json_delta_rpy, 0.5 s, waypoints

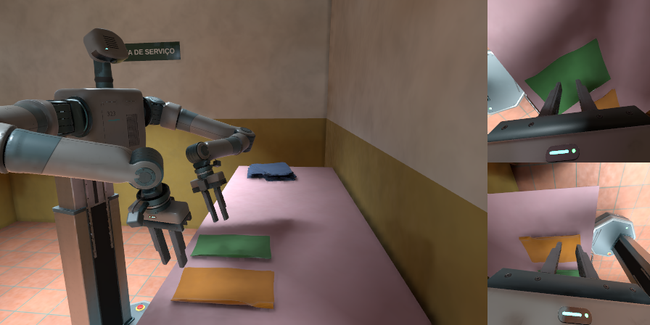R 575 -336 982, -1 29 -96, -100 -6 -1, 36. L 492 67 920, 34 -1 -94, 94 -3 34, 36. Base. Camera 998 -888 1371, -38 90 -22, 92 39 -2

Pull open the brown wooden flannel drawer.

{"right": {"position": {"x": 2.9, "y": -2.9, "z": 0.4}, "rotation": {"roll": 0.1, "pitch": 0.3, "yaw": -1.7}}, "left": {"position": {"x": -7.0, "y": -2.2, "z": -2.8}, "rotation": {"roll": -0.2, "pitch": -0.2, "yaw": 1.5}}}
